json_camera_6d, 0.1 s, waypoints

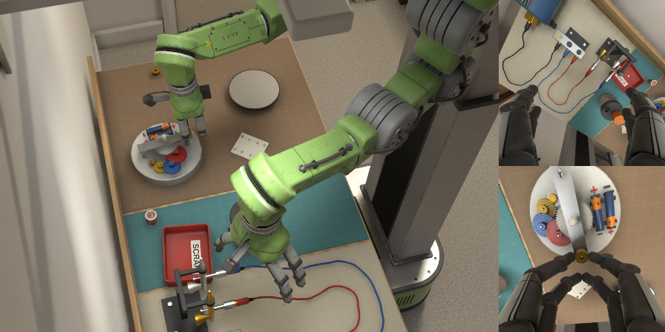R -126 -86 1576, 7 54 84, -17 -82 55, 17, tips 18 -16 147, 18 17 147, -18 7 147, -18 -7 147. L 17 166 1184, -1 55 83, -78 -53 34, 126, tips 18 74 147, 18 -74 147, -18 -74 147, -18 74 147. Base. Camera 1347, 1 -56 -83
{"right": {"position": [-0.126, -0.086, 1.576], "rotation": [-0.983, 0.180, -0.029, -0.167, -0.821, 0.547], "gripper": 0.017, "thumb": [0.018, -0.016, 0.147], "index": [0.018, 0.017, 0.147], "middle": [-0.018, 0.007, 0.147], "ring": [-0.018, -0.007, 0.147]}, "left": {"position": [0.017, 0.166, 1.184], "rotation": [-0.624, 0.648, -0.438, -0.782, -0.525, 0.336], "gripper": 0.126, "thumb": [0.018, 0.074, 0.147], "index": [0.018, -0.074, 0.147], "middle": [-0.018, -0.074, 0.147], "ring": [-0.018, 0.074, 0.147]}, "base": [0.000, 0.000, 0.000]}

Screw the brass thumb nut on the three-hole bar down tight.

{"right": {"position": [-0.126, -0.086, 1.577], "rotation": [-0.984, 0.176, -0.025, -0.160, -0.821, 0.547], "gripper": 0.000, "thumb": [0.018, 0.004, 0.138], "index": [0.018, -0.006, 0.136], "middle": [-0.018, -0.019, 0.132], "ring": [-0.018, 0.018, 0.132]}, "left": {"position": [0.016, 0.166, 1.184], "rotation": [-0.633, 0.642, -0.434, -0.774, -0.532, 0.343], "gripper": 0.126, "thumb": [0.018, 0.074, 0.147], "index": [0.018, -0.074, 0.147], "middle": [-0.018, -0.074, 0.147], "ring": [-0.018, 0.074, 0.147]}, "base": [0.000, -0.001, 0.000]}
